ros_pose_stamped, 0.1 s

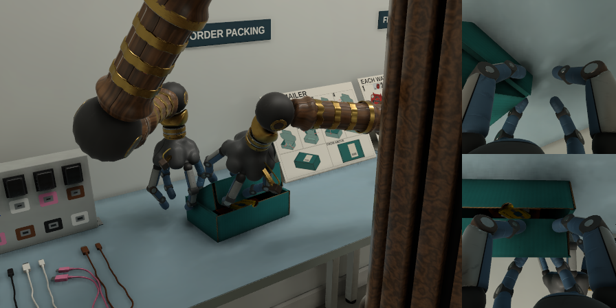R 505 74 134, 60 6 -79, 49 76 43, 70, tips 0 -45 179, 45 -1 179, -1 45 179, -45 1 178. L 633 165 70, 0 0 -100, -11 99 0, 70, tips 0 45 179, 45 0 179, 0 -45 179, -45 0 179. Base. Camera -406 577 590, 82 -46 -34, -50 -87 -4
right_pose: {position: {x: 0.5046, y: 0.0739, z: 0.1343}, orientation: {x: 0.316, y: 0.893, z: 0.138, w: 0.290}}
right_gripper: {position: 0.0705}
right_thumb: {thumb_x: 0.0000, thumb_y: -0.0447, thumb_z: 0.1789}
right_index: {index_x: 0.0453, index_y: -0.0007, index_z: 0.1785}
right_middle: {middle_x: -0.0007, middle_y: 0.0453, middle_z: 0.1790}
right_ring: {ring_x: -0.0445, ring_y: 0.0006, ring_z: 0.1783}
left_pose: {position: {x: 0.6329, y: 0.1652, z: 0.0698}, orientation: {x: -0.053, y: 0.999, z: 0.000, w: 0.002}}
left_gripper: {position: 0.0697}
left_thumb: {thumb_x: 0.0000, thumb_y: 0.0447, thumb_z: 0.1788}
left_index: {index_x: 0.0446, index_y: 0.0004, index_z: 0.1788}
left_middle: {middle_x: -0.0005, middle_y: -0.0446, middle_z: 0.1790}
left_ring: {ring_x: -0.0447, ring_y: -0.0003, ring_z: 0.1790}
base: {forward: 0.0000, left: 0.0000, turn_left: 0.000}

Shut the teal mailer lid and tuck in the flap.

right_pose: {position: {x: 0.5016, y: 0.0739, z: 0.1193}, orientation: {x: 0.311, y: 0.881, z: 0.152, w: 0.323}}
right_gripper: {position: 0.0699}
right_thumb: {thumb_x: 0.0000, thumb_y: -0.0447, thumb_z: 0.1794}
right_index: {index_x: 0.0453, index_y: 0.0013, index_z: 0.1795}
right_middle: {middle_x: -0.0002, middle_y: 0.0449, middle_z: 0.1790}
right_ring: {ring_x: -0.0444, ring_y: 0.0002, ring_z: 0.1783}
left_pose: {position: {x: 0.6330, y: 0.1654, z: 0.0696}, orientation: {x: -0.053, y: 0.999, z: 0.000, w: 0.002}}
left_thumb: {thumb_x: 0.0000, thumb_y: 0.0442, thumb_z: 0.1787}
left_middle: {middle_x: 0.0005, middle_y: -0.0445, middle_z: 0.1792}
left_ring: {ring_x: -0.0439, ring_y: -0.0003, ring_z: 0.1790}
base: {forward: 0.0002, left: 0.0001, turn_left: 0.000}
